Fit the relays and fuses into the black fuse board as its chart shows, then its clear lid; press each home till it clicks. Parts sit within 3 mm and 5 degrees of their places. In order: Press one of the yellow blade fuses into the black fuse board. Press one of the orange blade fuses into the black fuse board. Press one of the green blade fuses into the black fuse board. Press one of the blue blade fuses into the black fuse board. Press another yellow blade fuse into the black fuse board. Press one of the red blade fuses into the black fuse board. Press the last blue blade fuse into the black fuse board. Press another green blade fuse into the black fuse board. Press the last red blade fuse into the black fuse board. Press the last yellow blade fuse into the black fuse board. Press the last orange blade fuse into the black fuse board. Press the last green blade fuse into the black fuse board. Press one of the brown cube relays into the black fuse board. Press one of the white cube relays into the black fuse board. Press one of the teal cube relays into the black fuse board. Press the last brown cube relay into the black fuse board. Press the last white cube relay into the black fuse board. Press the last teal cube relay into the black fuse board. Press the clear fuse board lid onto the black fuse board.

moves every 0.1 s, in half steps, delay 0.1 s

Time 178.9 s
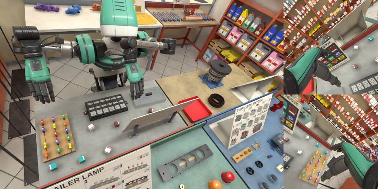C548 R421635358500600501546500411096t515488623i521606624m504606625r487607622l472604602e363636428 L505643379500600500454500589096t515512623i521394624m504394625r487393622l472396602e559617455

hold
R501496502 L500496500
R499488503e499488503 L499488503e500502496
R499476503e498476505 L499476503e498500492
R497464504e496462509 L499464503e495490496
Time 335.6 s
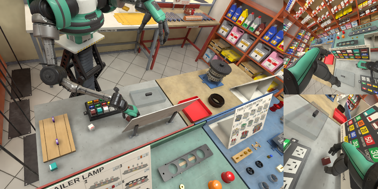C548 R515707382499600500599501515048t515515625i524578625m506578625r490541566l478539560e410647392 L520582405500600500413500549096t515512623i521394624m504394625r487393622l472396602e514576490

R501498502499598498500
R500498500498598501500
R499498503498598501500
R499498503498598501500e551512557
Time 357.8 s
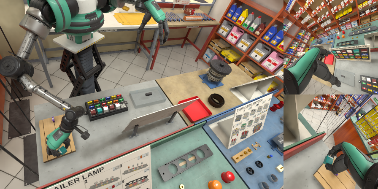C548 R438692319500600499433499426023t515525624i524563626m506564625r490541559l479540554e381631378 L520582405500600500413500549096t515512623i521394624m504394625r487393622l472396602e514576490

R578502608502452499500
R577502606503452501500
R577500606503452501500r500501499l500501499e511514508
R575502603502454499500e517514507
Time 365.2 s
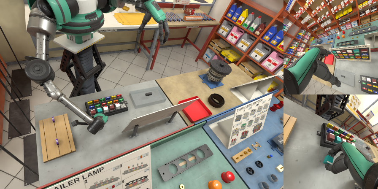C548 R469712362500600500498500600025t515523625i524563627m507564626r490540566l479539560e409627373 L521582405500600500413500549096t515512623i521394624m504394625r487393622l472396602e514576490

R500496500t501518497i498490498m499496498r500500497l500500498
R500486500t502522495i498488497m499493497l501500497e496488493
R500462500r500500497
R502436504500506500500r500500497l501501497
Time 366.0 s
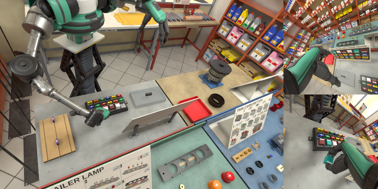C548 R471697364500600499521501598023t514525625i524562626m506564625r490540560l479540555e397620368 L521582405500600500413500549096t515512623i521394624m504394625r487393622l472396602e514576490

R541490551501598497500r500501498l500501498
R541496551501594497500
R538498545501584497500
R533500541501574497500i498487496r500501499l500501499
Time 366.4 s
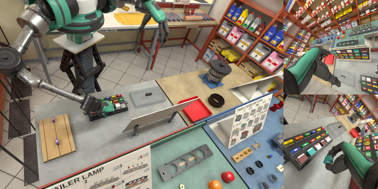C548 R478693374499600499577501563023t514525625i524562626m506564625r490541558l479540552e386613367 L521582405500600500413500549096t515512623i521394624m504394625r487393622l472396602e514576490

R530500539501568497500e492510506
R529500541501566497500e492534515
R530500543499566498500r499501499e495564530
R533500541499570498500e499590546
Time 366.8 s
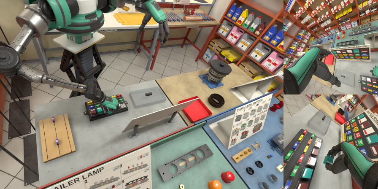C548 R485693383499600500598501518023t514525625i525562626m506564625r490542557l478541551e383615368 L521582405500600500413500549096t515512623i521394624m504394625r487393622l472396602e514576490

R536500542497580499500e515610562
R539502547497594499500
R543500552497602499500
R545500555497602499500
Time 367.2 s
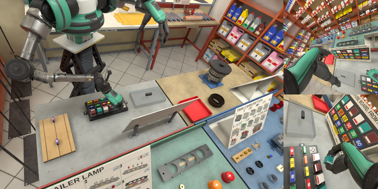C548 R492693391499600501593501463023t514525625i525562626m506564625r490542556l478541551e386636380 L520582405500600500413500549096t515512623i521394624m504394625r487393622l472396602e514576490

R545512555498588501500
R544526556498572501500
R529536541496544502500
R513538520496518502500
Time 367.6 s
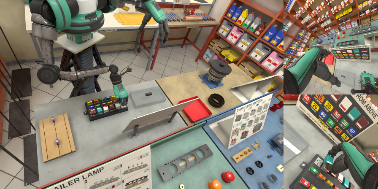C548 R501695402501600501553501415023t514525625i525562626m506564625r490542556l478541551e404653400 L521582405500600500413500549096t515512623i521394624m504394625r487393622l472396602e514576490

R503526505498504501500
R498512501
Rt504520495r500501500
hold
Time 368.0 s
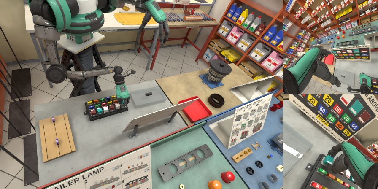C548 R503700404500600500546500411023t514525625i525562626m506564625r490542556l478541551e408655405 L521582405500600500413500549096t515512623i521394624m504394625r487393622l472396602e514576490

hold
R499502498501510497500e503498501
R498504496501520493500
R498506496499518494500
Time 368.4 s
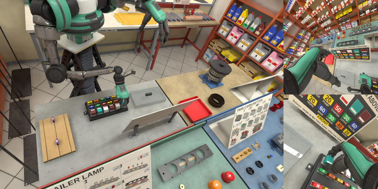C548 R503701404501600500544500410023t515525625i525562626m506564625r490543556l478541551e408655405 L521582405500600500413500549096t515512623i521394624m504394625r487393622l472396602e514576490

R497510499
R500512500500502500500
R500514500
R500510500
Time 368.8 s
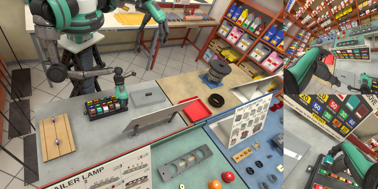C548 R503703404504600500536498407023t515525625i525562626m506564625r490543556l478541551e408656406 L521582405500600500413500549096t515512623i521394624m504394625r487393622l472396602e514576490

hold
hold
R500508500t504524493i497485495m500491496
R500510500t505534487i496480492m500485493
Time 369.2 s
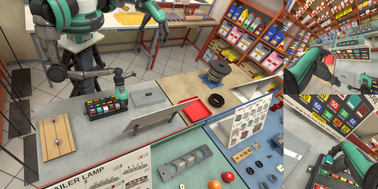C548 R503704404504600500536498407023t515525625i525562626m506564625r490543556l478541551e408656407 L520582405500600500413500549096t515512623i521394624m504394625r487393622l472396602e514576490

R498516501t506538484i496478491m499484492
R498522501
R498526501
R498528501
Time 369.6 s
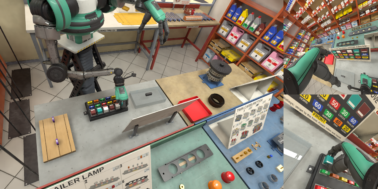C548 R503705404504600499536498407021t515525625i527561626m506563624r490543556l478541551e408656407 L520582405500600500413500549096t515512623i521394624m504394625r487393622l472396602e514576490

R498526501
Rt505538485i494480492m499485494
hold
hold
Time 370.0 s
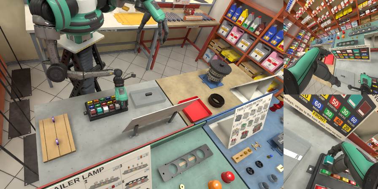C548 R503706404505600500536498407021t514526624i526561626m506563624r490543556l478541551e408656407 L520582405500600500413500549096t515512623i521394624m504394625r487393622l472396602e514576490

R498514501t503520495i497490497m500492497
R498506501t501500500i501500500m500499500
R498502501t500499500i501501500m500501500
R499498503t500499500i501501500m500501500
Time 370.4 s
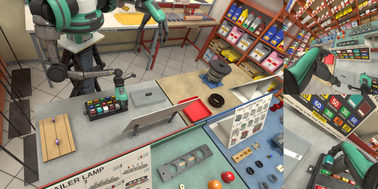C548 R503706404504600500536498407023t514525624i526562626m506564625r490543556l478541551e408656407 L520582405500600500413500549096t515512623i521394624m504394625r487393622l472396602e514576490

R499490503500500504500t500499500i500502500m500502500
R502480504499500507500t500498500i500502500m500502500
R515462510t501495500i500511499m500508500r500498503l500499501
R532452522t501497500i498509499r500497504l501498505
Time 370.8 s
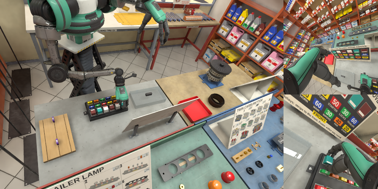C548 R503704404501600500536499407028t513523624i527565626m506567625r490543556l478541551e409656407 L521582405500600500413500549096t515512623i521394624m504394625r487393622l472396602e514576490

R563464541t501500500i498506499m500505500r500498507e569492522
R590484558501498502500i498501500m500499500l500499503e593488539
R603496570501496502500i499499500m500499500r500500504l500500502e603480552
R598498568500496500500i499499500l500500502
